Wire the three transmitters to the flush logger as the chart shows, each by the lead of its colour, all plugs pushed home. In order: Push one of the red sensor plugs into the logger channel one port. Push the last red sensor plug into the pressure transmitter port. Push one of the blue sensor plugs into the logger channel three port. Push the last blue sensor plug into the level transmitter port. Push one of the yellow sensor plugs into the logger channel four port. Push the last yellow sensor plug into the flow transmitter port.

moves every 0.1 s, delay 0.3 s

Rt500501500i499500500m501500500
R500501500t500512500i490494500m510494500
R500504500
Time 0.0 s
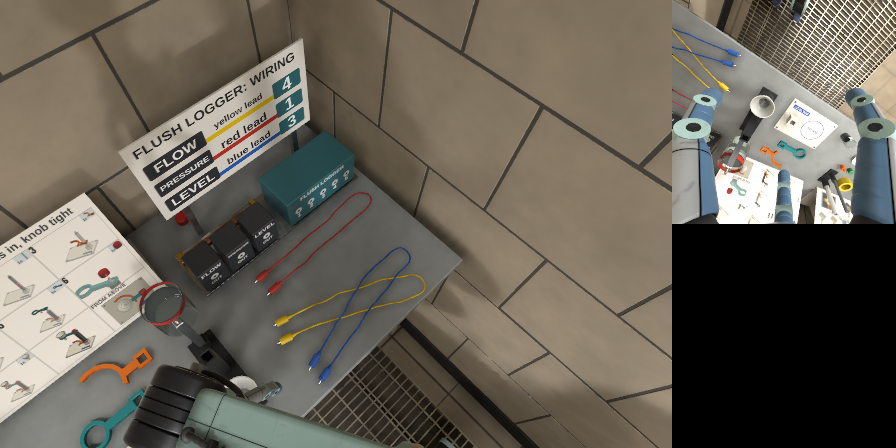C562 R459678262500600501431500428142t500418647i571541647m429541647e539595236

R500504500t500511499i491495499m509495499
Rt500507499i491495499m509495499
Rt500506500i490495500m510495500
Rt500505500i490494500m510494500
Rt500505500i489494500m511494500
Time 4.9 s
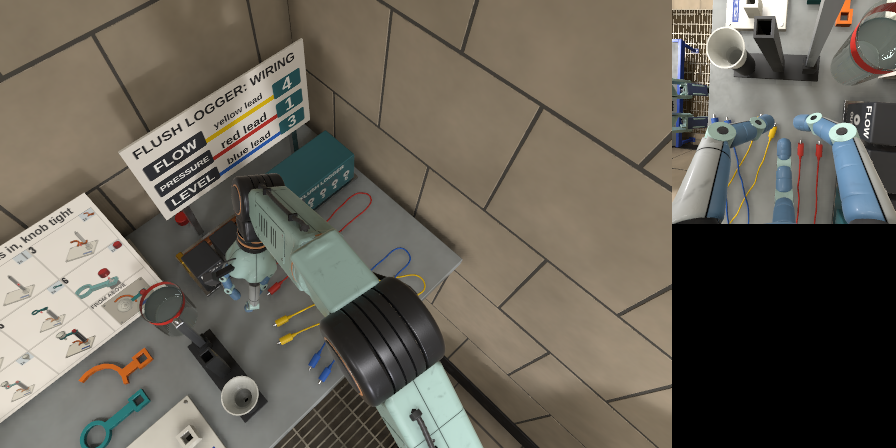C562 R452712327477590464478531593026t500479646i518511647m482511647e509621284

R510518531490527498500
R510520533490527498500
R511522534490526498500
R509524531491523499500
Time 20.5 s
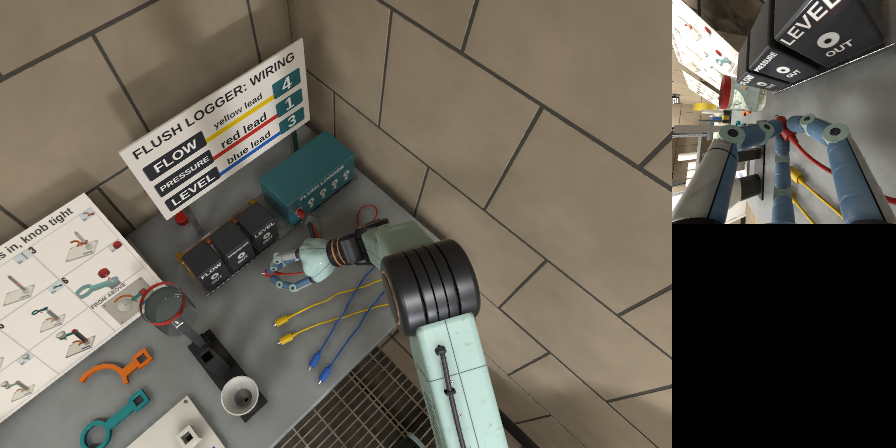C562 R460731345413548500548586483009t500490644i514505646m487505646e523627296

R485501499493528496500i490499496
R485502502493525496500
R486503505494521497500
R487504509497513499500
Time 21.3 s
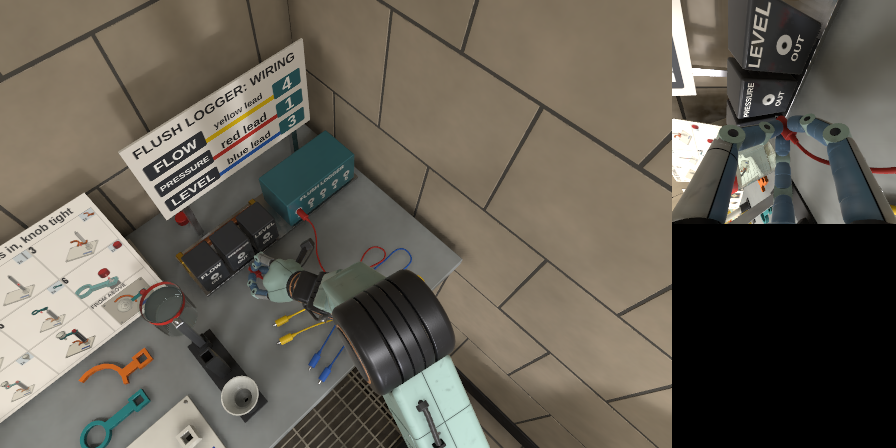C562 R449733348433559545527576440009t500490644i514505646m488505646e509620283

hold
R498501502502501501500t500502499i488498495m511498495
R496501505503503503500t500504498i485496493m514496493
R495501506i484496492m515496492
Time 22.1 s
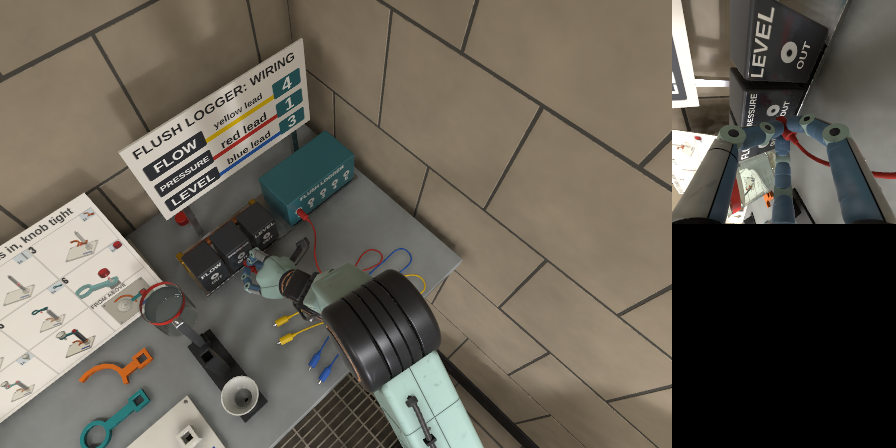C562 R446733351433556549523578441008t500491644i513505646m488505646e508622284

R496500504i484497493
R496500503501500500500t500502499
Rm515496493
R498500502
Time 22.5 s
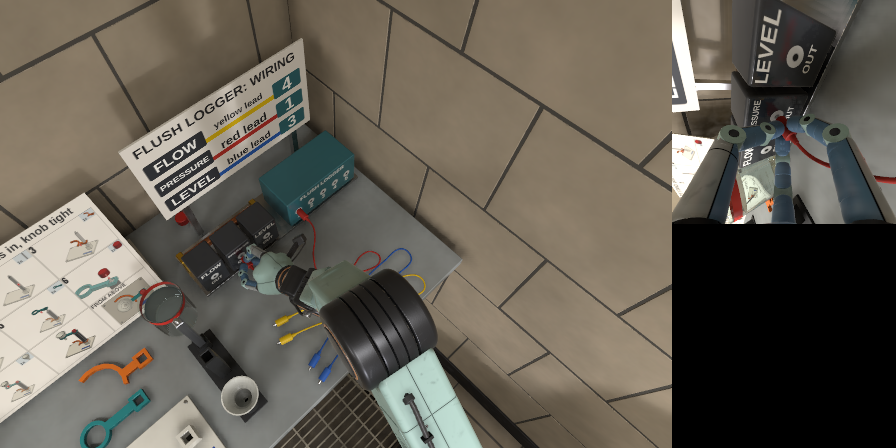C562 R444733353434556549523578441008t500492644i513505646m488505646e507623285

hold
Rt500504498i481494490m519494490
Rt500507496i477492486m523492486
Ri476491486
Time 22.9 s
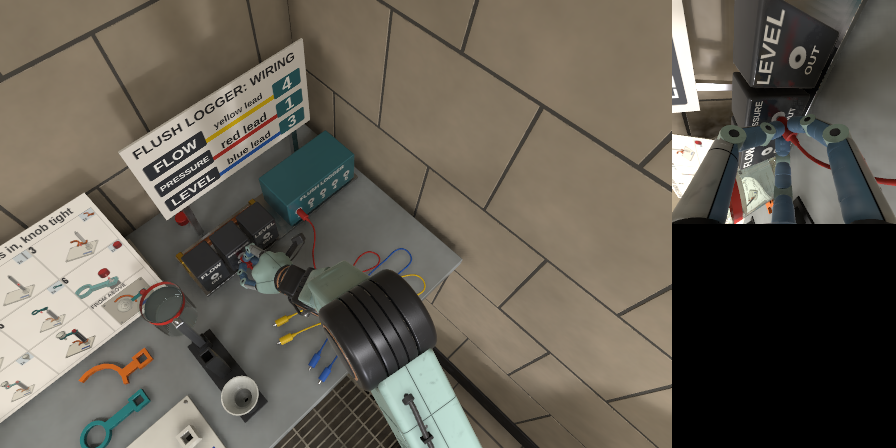C562 R444733353434556549523578442008t500492643i513506646m488505646e507623285

R497499502i476491485
Rm524492486
R497499503i477492487
hold
R496500504i477492486m523493486
Rm524493486
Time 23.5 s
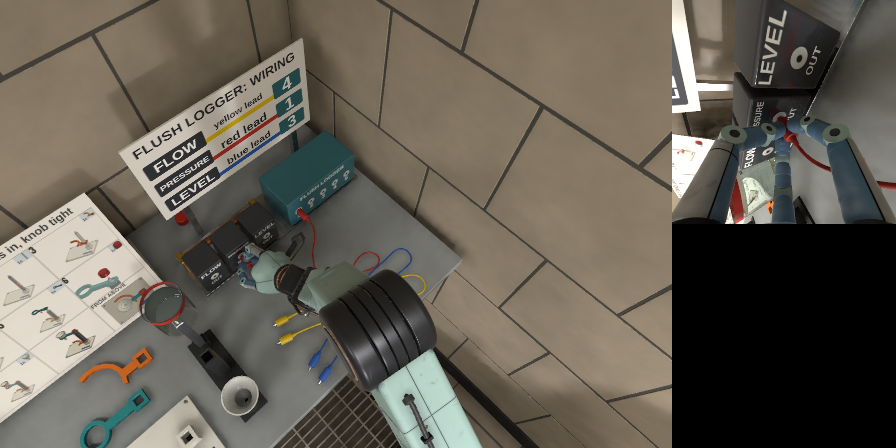C562 R444733353434556549523578442006t500493643i513505645m488505646e507623285

R495500504m523493486
R495500505
R495500505t500504498i476492486
R495500505
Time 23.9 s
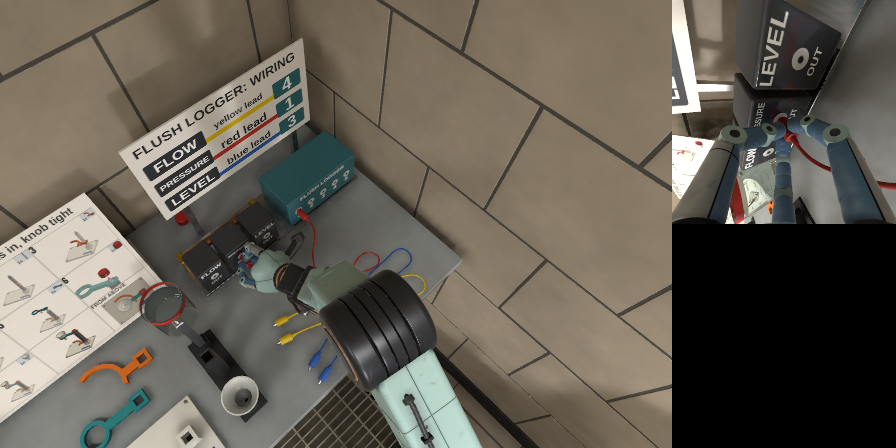C562 R444733354434556549523578442006t500494642i513506645m488506646e507623285

R495500504i476493486
R495500504m524493486
hold
hold
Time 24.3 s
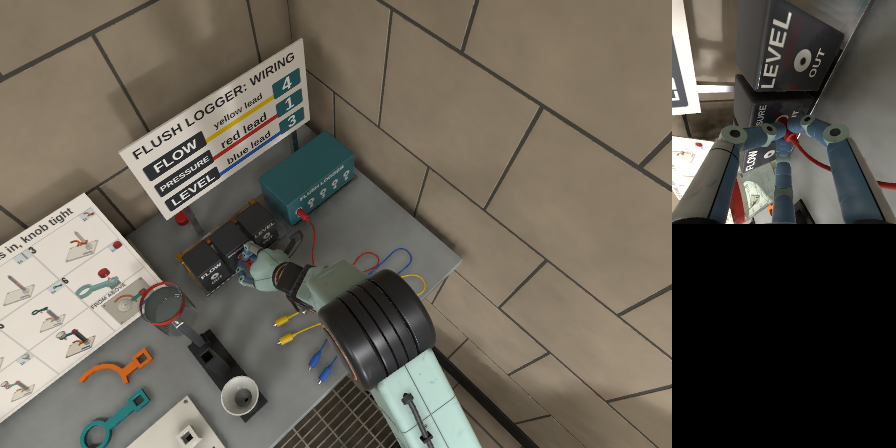C562 R443733354434557549523578442006t500494642i513506645m488506645e507623285

R498500501t500502499i482493490m518493490
R501500499t500501499i493498497m507498497
R502499497t500499500i500501500m499501500
R504496495t500497500i502502500m498502500
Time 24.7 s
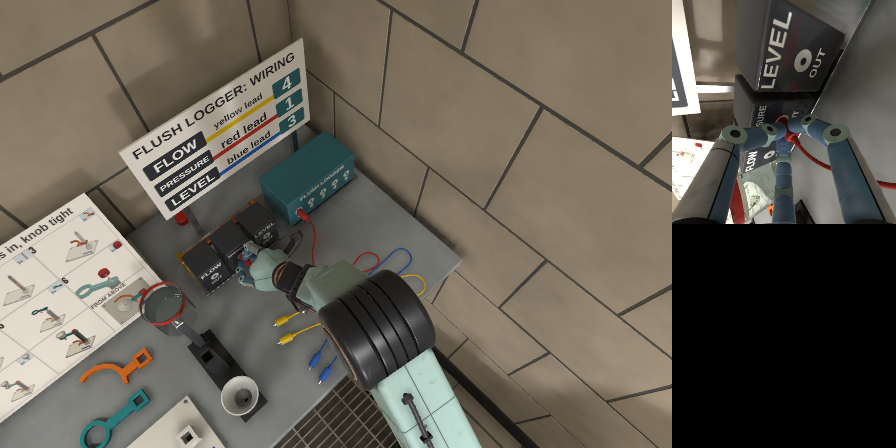C562 R443733354434556549523578442006t500494642i513506645m488506645e507623285

R509491490499500500500t500495501i503503500m496503500
R515486485500498499500t500490502i504504499m495504500
R522485481503491497500t500490503i503503501
R526488478506483496500t500492503i501502501m497502501
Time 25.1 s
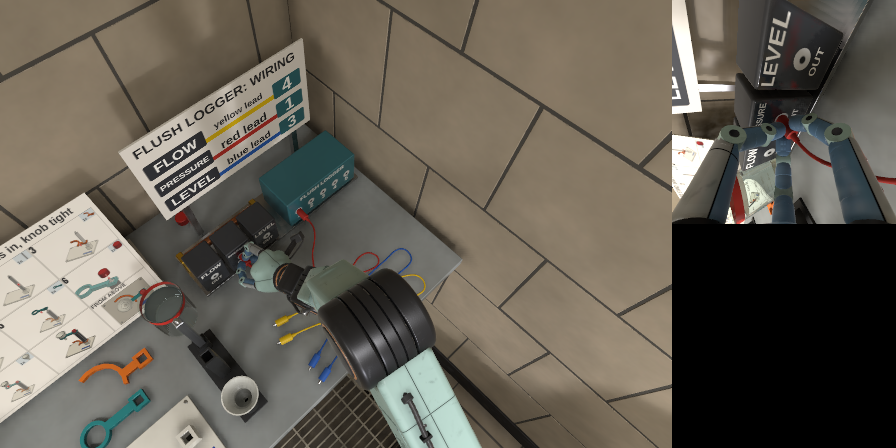C562 R444732353434556549523578442011t500492643i516507646m487507646e508621283

R529493478508477496500t500495502
R529498478508473497500
R527502480507472498500
R525504482507472498500t500499500
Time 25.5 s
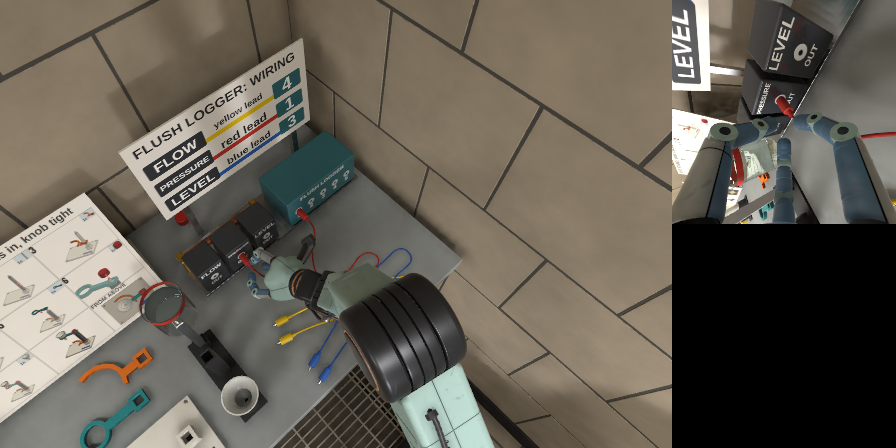C562 R454726344428556541536580452025t500481646i519511647m482510646e517614281

R523504484507472499500
R523504484506471499500
R521504485505472499500
R520504486505471499500
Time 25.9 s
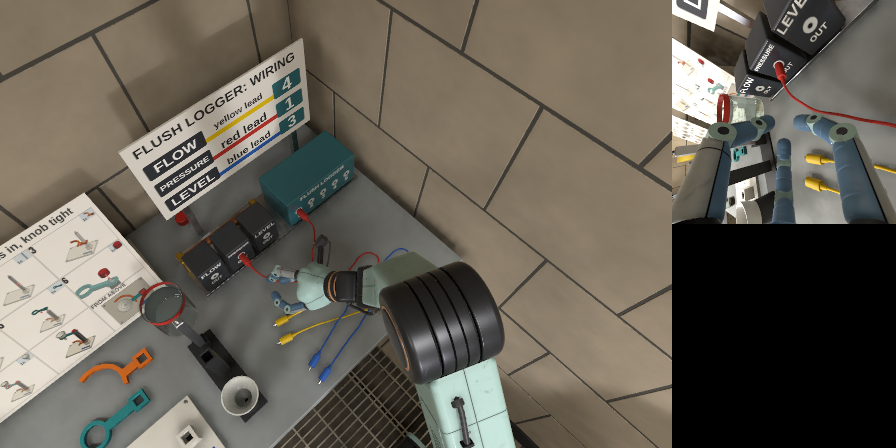C562 R466726334419556516553583481026t500479646i518511647m482511647e525615286

R519504487505471499500
R520504487505471498500
R518504486504472498500
R517505486503472497500
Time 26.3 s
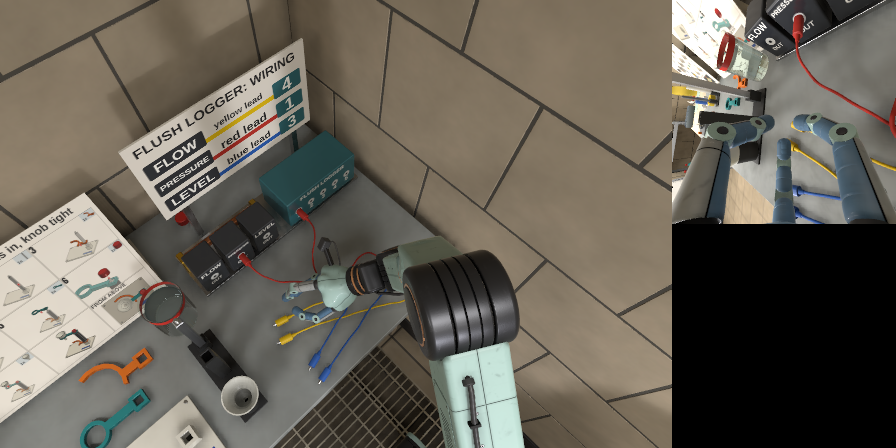C562 R475728327419557486556582512026t500479646i518511647m482511647e530619292

R516506485502471496500
R514508484501471496500
R510510484500474496500
R506512485499478496500
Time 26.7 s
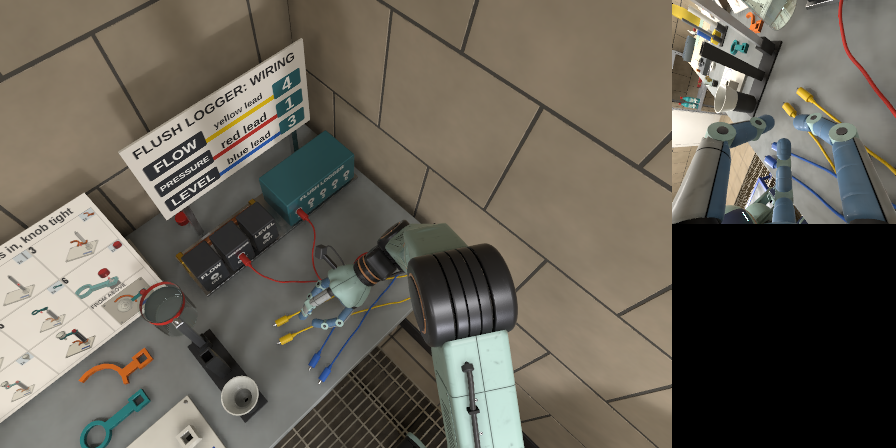C562 R483730320433562458548578539026t500479646i518511647m482511647e530623295

R502512488499484497500
R498510491498490498500
R498505496499495499500
R499502499
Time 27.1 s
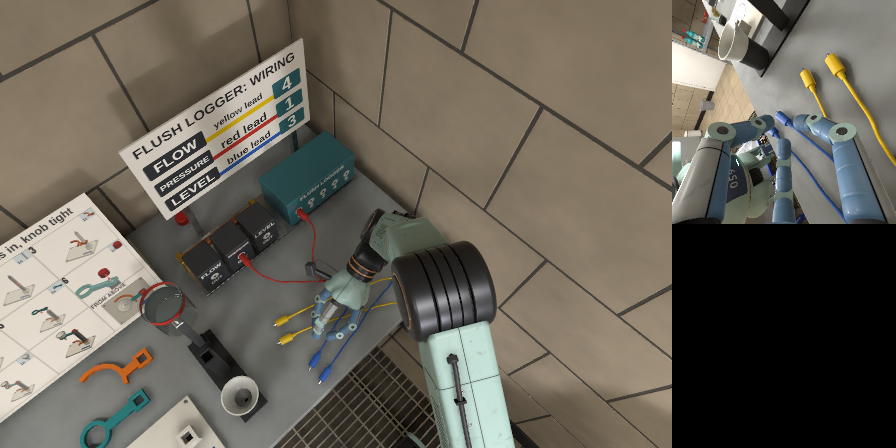C562 R488734312456565438535576554026t500479646i518511647m482511647e525628297

hold
hold
R497504493
R495508486500499500500
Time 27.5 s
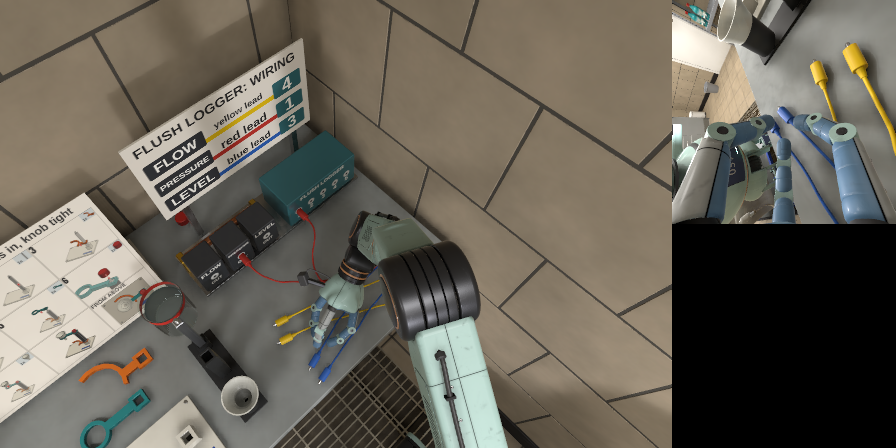C562 R487736311461564435533576556026t500479646i518511647m482511647e523629298

R494511484
R495512486
R496512490
R497511494500499499500
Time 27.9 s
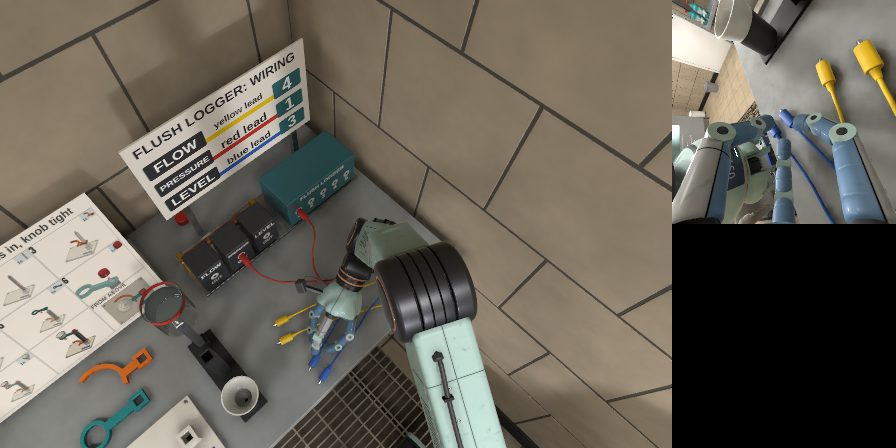C562 R486739306461564434532576556026t500479646i518511647m482511647e521630298

R498509496
R499506498
R500504499499500500500
Ri501502500m500502500
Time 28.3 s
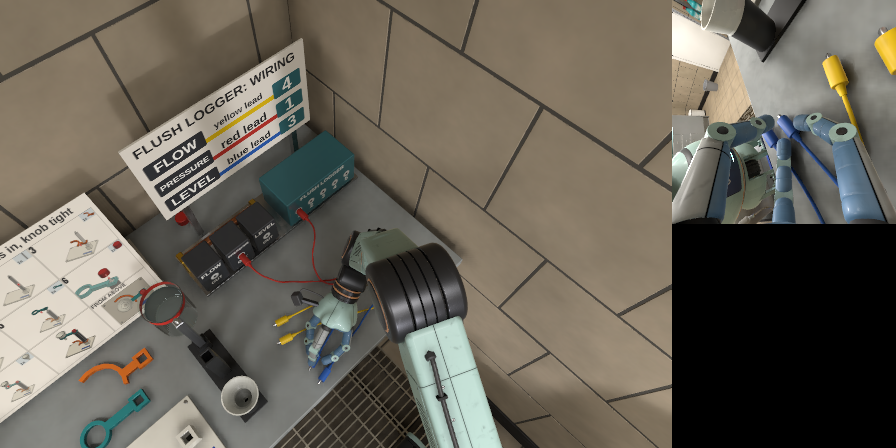C562 R484744303462565434532576556026t500479646i518510647m482510647e519632298

hold
Ri501504501m499504501
Ri501505501
Rm499505501
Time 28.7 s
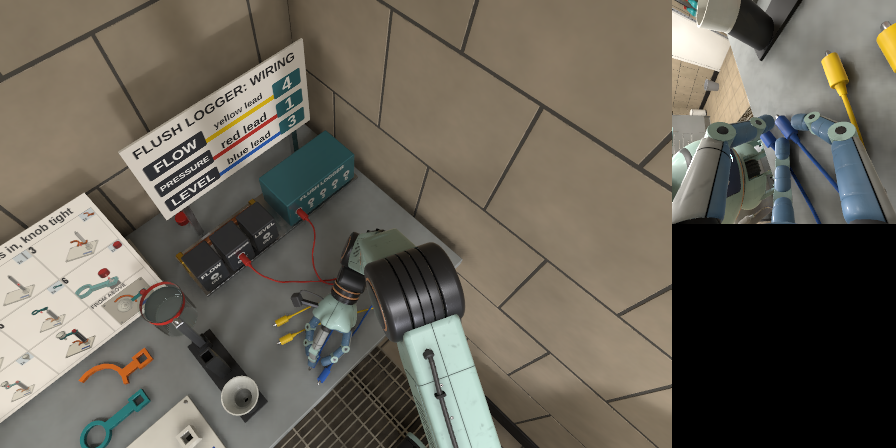C562 R484745303462564433532577555024t500479646i518508646m482508646e519632299

Ri501506501
Rt500504500i497503501m503502501
Ri497501501m503500501
Rt500504500i497500501
Rt500504500i496500500m504499500
Rt500504500i496500500m505499500
Rt500504500i496500500
Rt500501500m503500499
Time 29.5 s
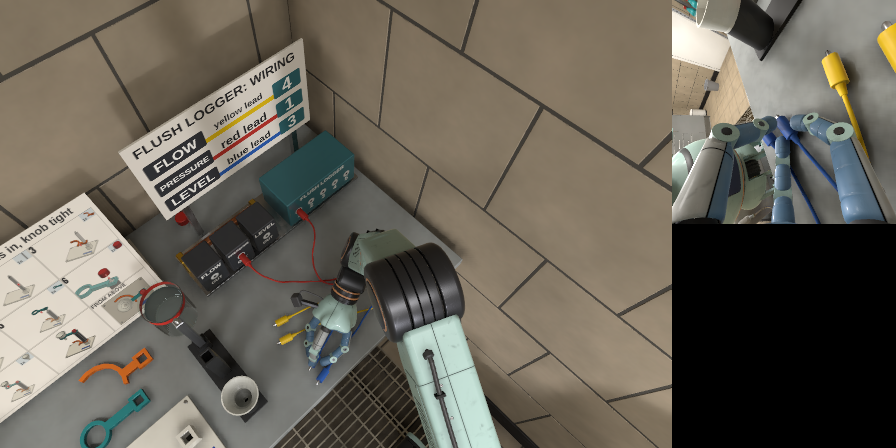C562 R484745303462564433532577555018t500483646i516507646m485507646e519632299

Rt500505498i492498497m508498496
Rt500506497i490497496m510496495
hold
R500499500m510497496
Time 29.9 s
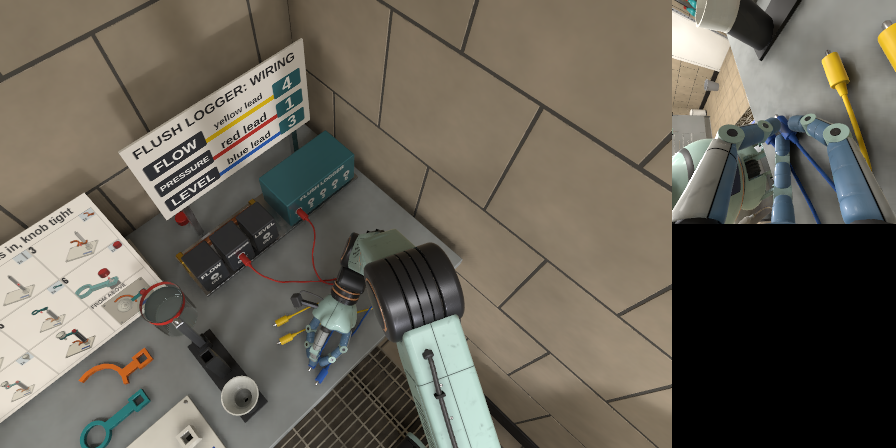C562 R484745303462564433532577555013t500487646i514506646m486506647e519633299

R500493501501500501500
R500485502503501501500
R501478505504505501500
R503474509505509502500
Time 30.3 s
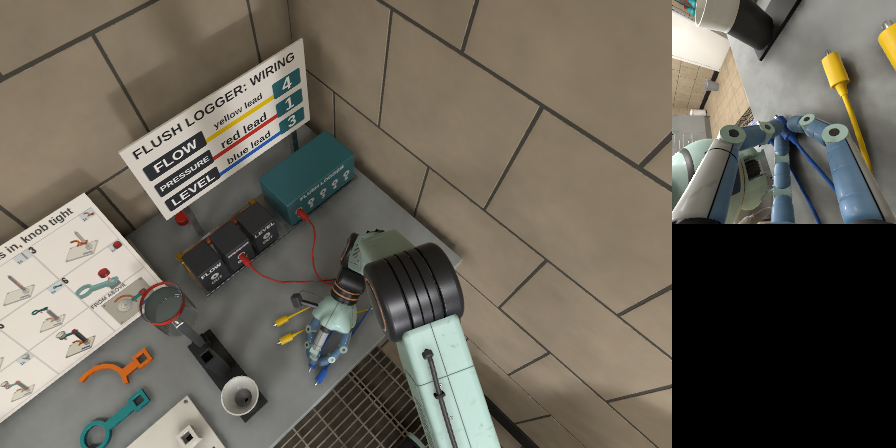C562 R484745303462564433532577556009t500490645i513505646m487505646e520632298

R505476517505515502500
R506480525505520502500
R507488531505524502500
R508494534504526502500
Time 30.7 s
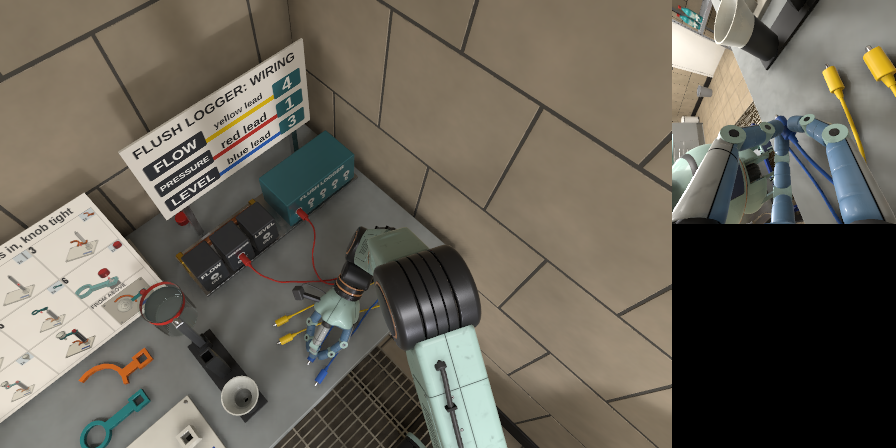C562 R485735306454568442536574557009t500491644i513505646m487505646e525621292

R508498536503527502500
R508500536503528502500
R508500535502528501500
R508500535502528500500
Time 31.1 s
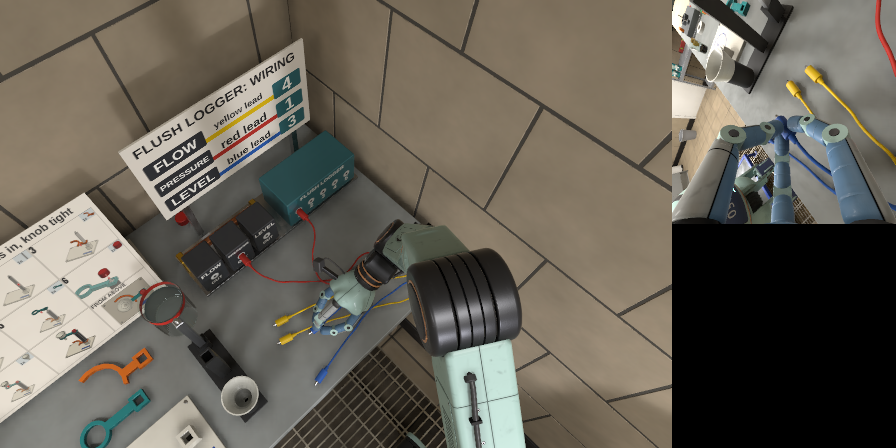C562 R487730321435569467553572545009t500491644i513505646m487504646e532617291

R508501537502528500500
R507501537501528500500
R507500539501529500500
R507500541501529500500
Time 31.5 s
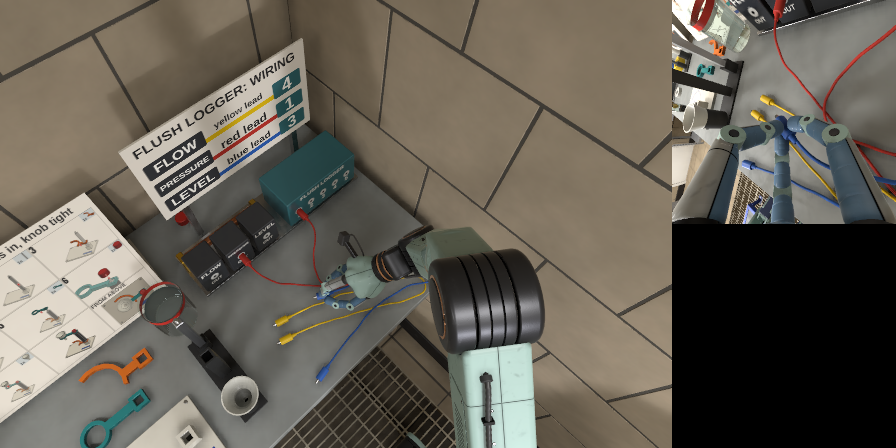C562 R491730337427568499566572521009t500491644i513505646m487504646e536616290

R507501542501528501500
R507501544501528501500
R507501549501528502500
R505502553501527503500
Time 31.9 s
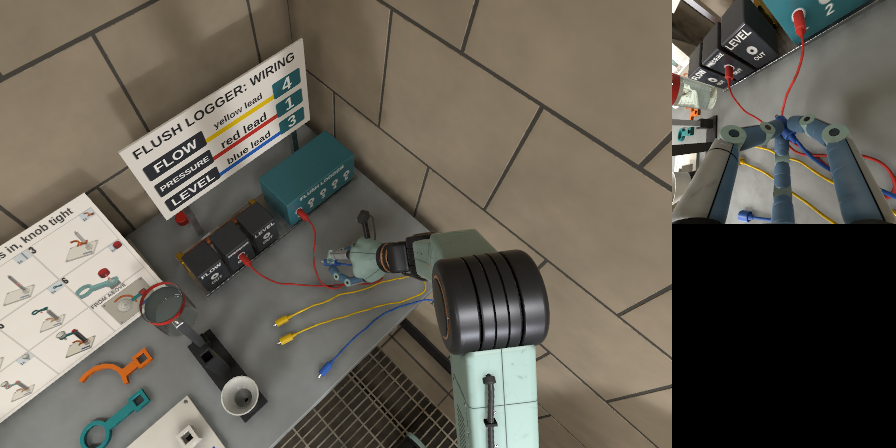C562 R494730356433568530569572492009t500491644i513505646m487504646e535616290

R500504550501523503500
R494505543502517503500
R490505533503510502500
R488505521503504501500
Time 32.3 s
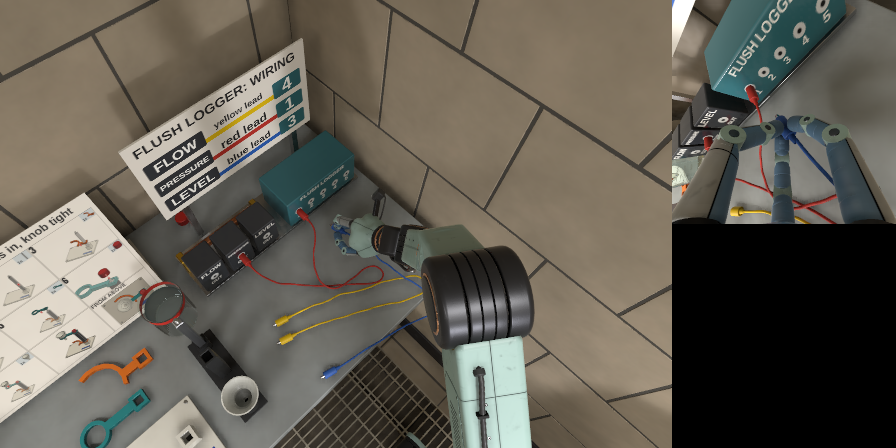C562 R497731378447565554558575467009t500491644i513505646m487504646e532621294

R491503511
hold
hold
hold
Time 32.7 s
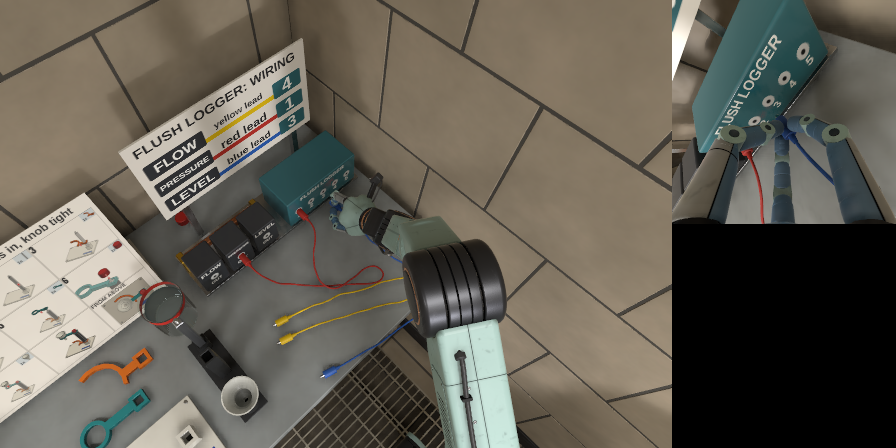C562 R494733391452562562551577462009t500491644i513505646m487504646e529627298

R499499503503501503500t500503499i489496495m511497495
R498499506505501504500t500505497i486494492m515495492
R497500507i485494492
R496500506501500501500
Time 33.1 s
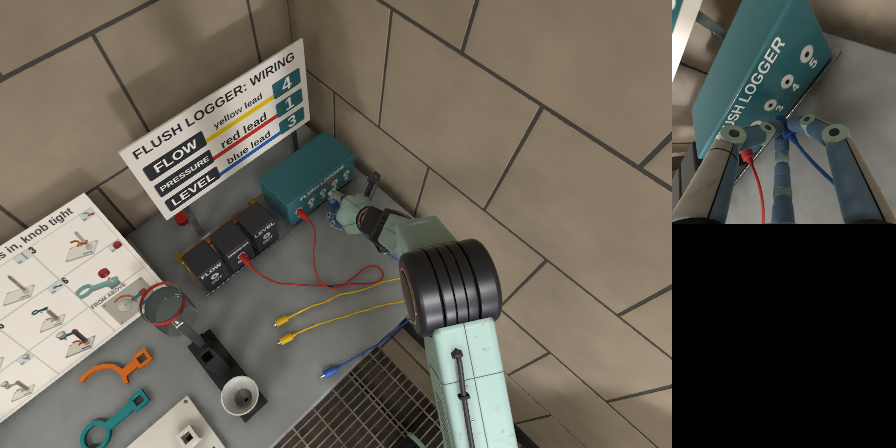C562 R493733392452561563550578463008t500491644i513505646m487504646e529628299

R495500505
R495500504t500504498
R496500504i485495492
R496500504
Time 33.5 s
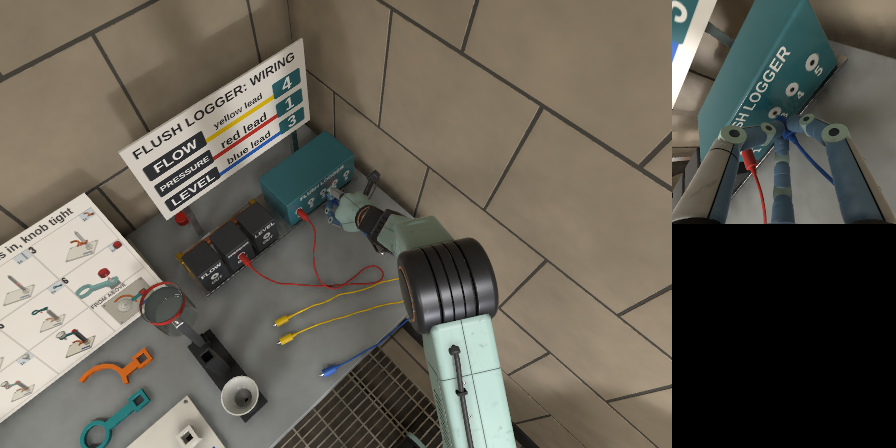C562 R492733395451557566547581466007t500492643i513505646m488504646e529630300

Rt500503499m515496492
R498500502
Ri485495492
hold
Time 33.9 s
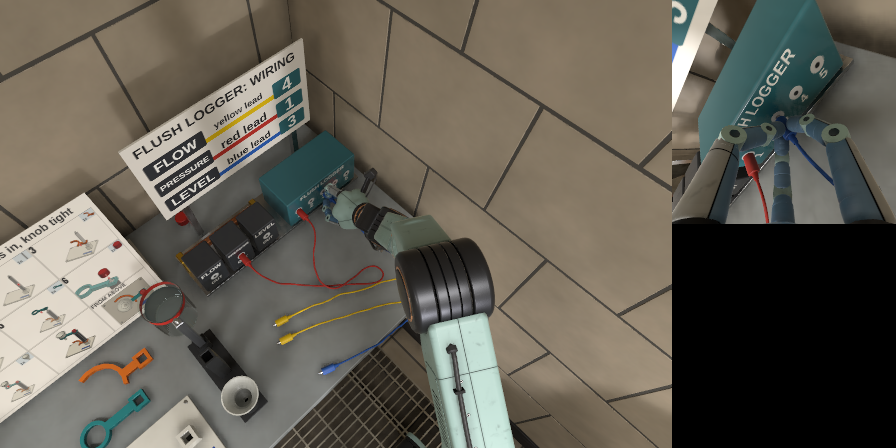C562 R490733396451557566547581465007t500493643i513505646m488504646e528630300

Rt500504498i482494490m518494490
R498500502t500508496i478491487m522491487
Ri477491486m523491486
R498500502
R497499502i477491485
R497499503
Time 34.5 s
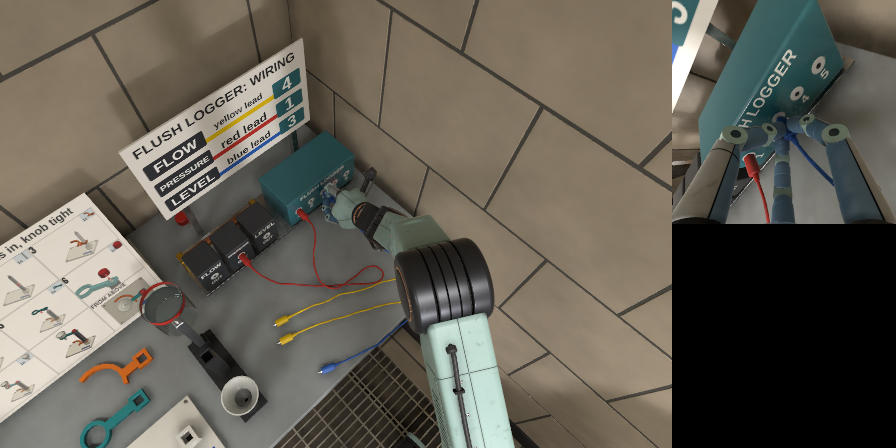C562 R490732396451557566547581465005t500494643i513505646m488504646e528630300

hold
R497500503
R496500504i477491486
R496500504
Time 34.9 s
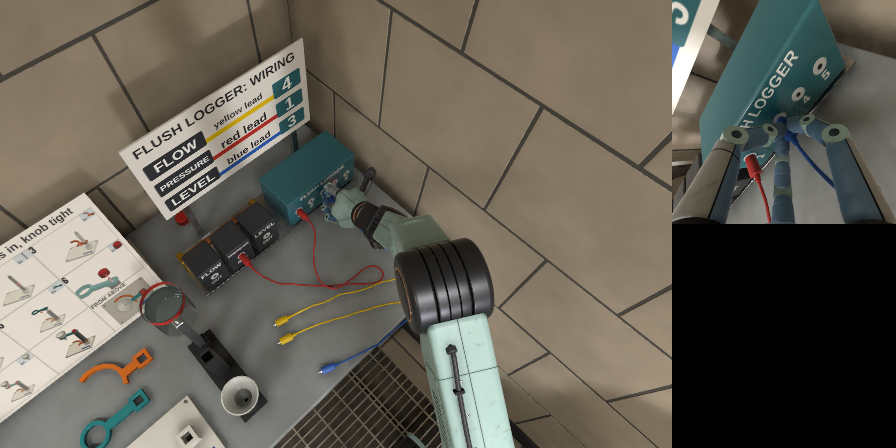C562 R490732396451557566547581465005t500495643i512505646m488504646e528630300

R496500505m524492486
R495501505i477491486
R495501505t500505497m523492486
R495501506i477492486
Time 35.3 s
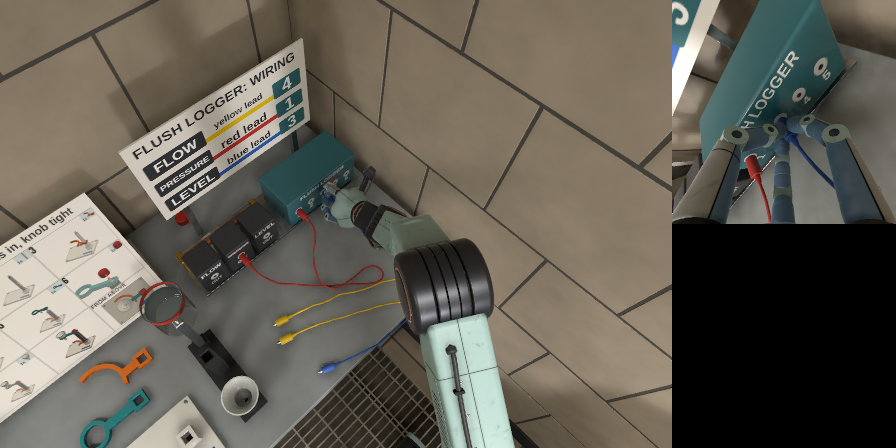C562 R490732397451557566547581465005t500495643i512505646m488504646e528631300

hold
hold
R499500501t500503498i482493490m518493490
R501500498t500501499i494498497m506498497
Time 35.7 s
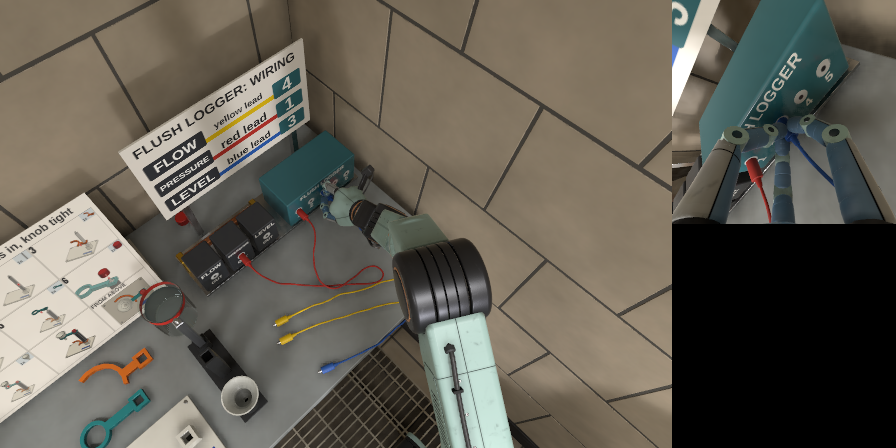C562 R489732397451557566547581465005t500496642i512506646m488505646e527631300

R502498497t500499500i501501500m499501500
R504496495t500497500i502502500m497502500
R508490489t500495501i503503500m496503500
R512485482499500500500t500489502i505505500m494505500
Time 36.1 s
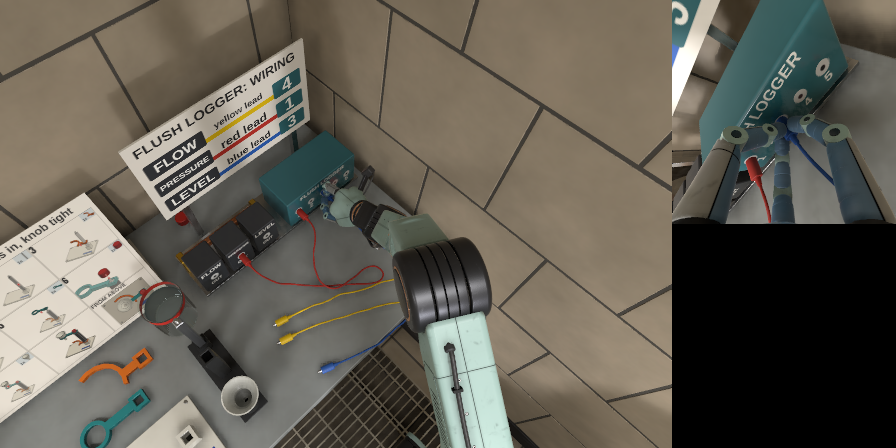C562 R489732397451557566547581465007t500495642i514506646m487505646e528630300

R514484469498496498500t500489503i503503501m496504501
R515487457499490495500t500491503
R512493448499485494500t500495502
R509500442498480494500t500497501m500501500
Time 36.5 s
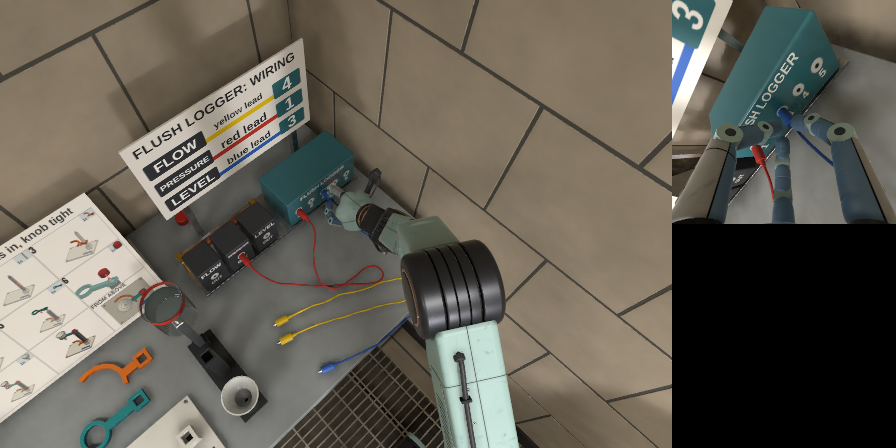C562 R494727388450558564549580466021t500485644i518510646m482509646e530622295

R507504440497477494500
R506505440497475495500
R506505440497474497500t500499500i500501500
R506505439496472498500
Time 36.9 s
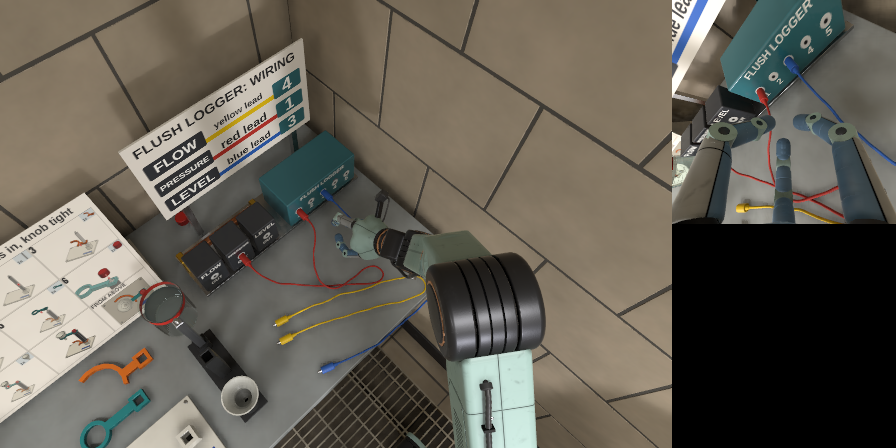C562 R498726363440564548564574480025t500480646i518510647m482510647e535613287

R506506441496472499500
R505506441495472500500
R505506440493472501500
R504507441492474501500
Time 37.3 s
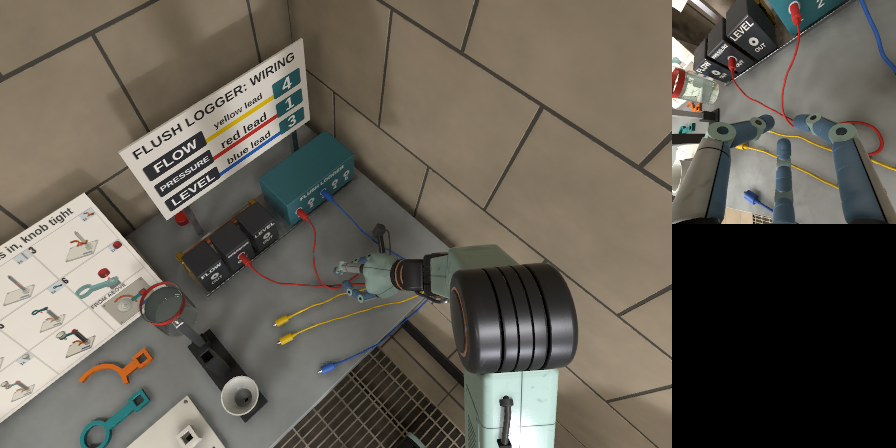C562 R501728336429568520570571504026t500479646i518511647m482510647e539609284

R500510449491477502500
R496513458491480502500
R492515473493485501500
R491514486495489501500
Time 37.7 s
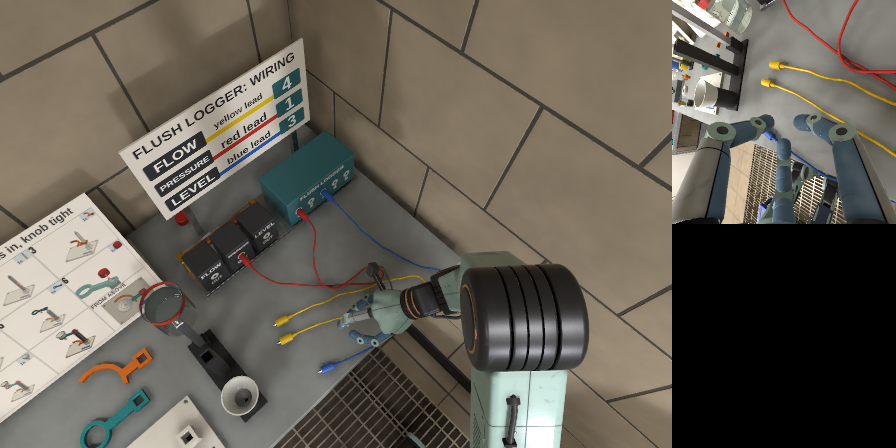C562 R502731310427567486564574522026t500479646i518511647m482510647e541610285

R494509494
R498504498499498500500
hold
hold
